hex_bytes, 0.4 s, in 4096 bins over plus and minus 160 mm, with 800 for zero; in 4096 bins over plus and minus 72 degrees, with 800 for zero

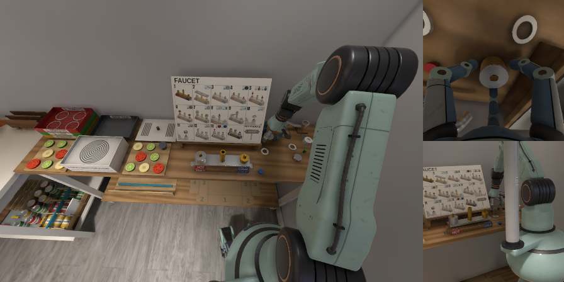R 317 657 481, -7 100 0, -97 -7 25, 64, tips 0 -40 146, 34 20 146, -35 20 146. Base. Camera 689, 0 82 57, 100 0 0

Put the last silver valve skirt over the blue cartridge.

8008008008008008009CF8008388007C57E180083A7E1801800800800
